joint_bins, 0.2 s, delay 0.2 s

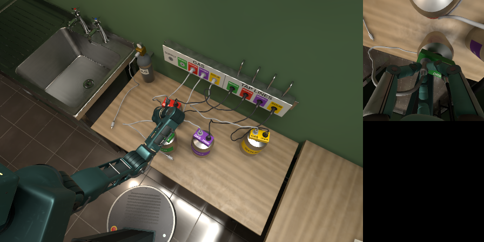R joints 35 29 79 48 -106 114, 485 -168 246, -7 18 -98, -65 -76 -9, 12, tips 0 -13 150, 14 8 150, -11 7 150. Torso joints 822. Base. Camera 69 -350 1293, 40 6 -91, 11 -99 -2

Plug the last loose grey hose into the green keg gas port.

128 128 124 127 130 126 42 128 128 128 128 128 128 128 128 128 128 128 128 128
